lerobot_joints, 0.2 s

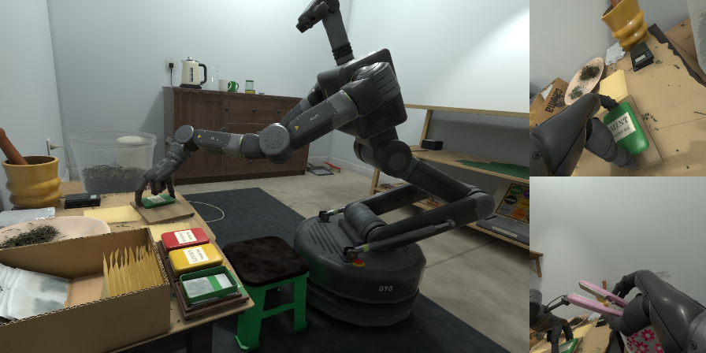R joints 63 24 -23 51 -31 49 116, 752 -178 160, 27 94 -19, 78 -10 61, 35, tips 12 21 124, 24 71 125, 7 70 125, -10 41 61, -22 40 56. L joints 80 0 -39 45 -6 -75 70, 779 141 28, 1 1 -100, -77 -63 -2, 96, tips 14 8 124, 24 -103 125, 6 -103 125, -10 -40 60, -21 -39 54. Torso joints 22. Base. Camera 538 1031 379, -11 -95 -28, -99 9 8
{"right_j1.pos": 62.8, "right_j2.pos": 24.1, "right_j3.pos": -23.0, "right_j4.pos": 50.7, "right_j5.pos": -31.0, "right_j6.pos": 49.1, "right_j7.pos": 116.3, "right_grip.pos": 36, "right_thumb_x.pos": 11.9, "right_thumb_y.pos": 20.9, "right_thumb_z.pos": 124.1, "right_index_x.pos": 24.1, "right_index_y.pos": 70.9, "right_index_z.pos": 125.3, "right_middle_x.pos": 6.7, "right_middle_y.pos": 70.4, "right_middle_z.pos": 125.3, "right_ring_x.pos": -9.8, "right_ring_y.pos": 41.5, "right_ring_z.pos": 61.0, "right_little_x.pos": -21.6, "right_little_y.pos": 40.2, "right_little_z.pos": 55.5, "left_j1.pos": 80.0, "left_j2.pos": -0.1, "left_j3.pos": -38.5, "left_j4.pos": 44.9, "left_j5.pos": -6.1, "left_j6.pos": -74.9, "left_j7.pos": 70.5, "left_grip.pos": 100, "left_thumb_x.pos": 14.4, "left_thumb_y.pos": 8.4, "left_thumb_z.pos": 123.9, "left_index_x.pos": 24.2, "left_index_y.pos": -102.5, "left_index_z.pos": 124.7, "left_middle_x.pos": 6.4, "left_middle_y.pos": -102.8, "left_middle_z.pos": 125.4, "left_ring_x.pos": -9.6, "left_ring_y.pos": -40.1, "left_ring_z.pos": 60.1, "left_little_x.pos": -20.8, "left_little_y.pos": -39.3, "left_little_z.pos": 54.1, "t1.pos": 21.7, "forward.pos": 0.0, "left.pos": 0.0, "turn_left.pos": 0.0}

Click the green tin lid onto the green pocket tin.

{"right_j1.pos": 62.8, "right_j2.pos": 24.1, "right_j3.pos": -23.0, "right_j4.pos": 50.7, "right_j5.pos": -31.0, "right_j6.pos": 49.1, "right_j7.pos": 116.4, "right_grip.pos": 21, "right_thumb_x.pos": 12.8, "right_thumb_y.pos": 25.7, "right_thumb_z.pos": 123.4, "right_index_x.pos": 23.4, "right_index_y.pos": 69.2, "right_index_z.pos": 125.5, "right_middle_x.pos": 6.7, "right_middle_y.pos": 69.6, "right_middle_z.pos": 125.1, "right_ring_x.pos": -9.8, "right_ring_y.pos": 41.5, "right_ring_z.pos": 60.8, "right_little_x.pos": -21.4, "right_little_y.pos": 40.2, "right_little_z.pos": 55.5, "left_j1.pos": 80.0, "left_j2.pos": -0.1, "left_j3.pos": -38.5, "left_j4.pos": 44.7, "left_j5.pos": -6.0, "left_j6.pos": -74.7, "left_j7.pos": 70.4, "left_grip.pos": 85, "left_thumb_x.pos": 15.1, "left_thumb_y.pos": -10.3, "left_thumb_z.pos": 126.7, "left_index_x.pos": 23.7, "left_index_y.pos": -92.0, "left_index_z.pos": 126.9, "left_middle_x.pos": 6.5, "left_middle_y.pos": -94.9, "left_middle_z.pos": 126.4, "left_ring_x.pos": -10.5, "left_ring_y.pos": -41.8, "left_ring_z.pos": 56.2, "left_little_x.pos": -20.6, "left_little_y.pos": -40.1, "left_little_z.pos": 52.4, "t1.pos": 21.6, "forward.pos": 0.0, "left.pos": 0.0, "turn_left.pos": 0.0}
